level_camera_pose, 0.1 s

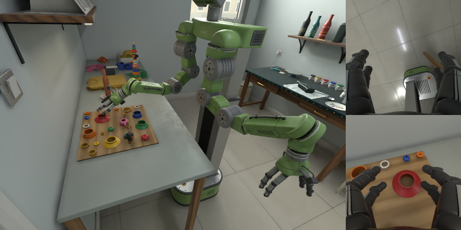R -416 555 889, -81 59 -6, -8 -1 100, 79, tips 18 -51 147, 18 44 147, -18 44 147, -18 -44 147. L 434 540 345, 9 98 -17, -100 9 1, 126, tips 18 74 147, 18 -74 147, -18 -74 147, -18 74 147. Base. Camera 664, 2 56 83, 100 -4 0
R396639472419559494492499600079t500500500i500500500m500500500r500500500 L609635336509598483400509501126t500500500i500500500m500500500r500500500 B500500500

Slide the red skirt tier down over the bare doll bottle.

R389641474418558498498500600070t500506500i500498500m500498500r500501500
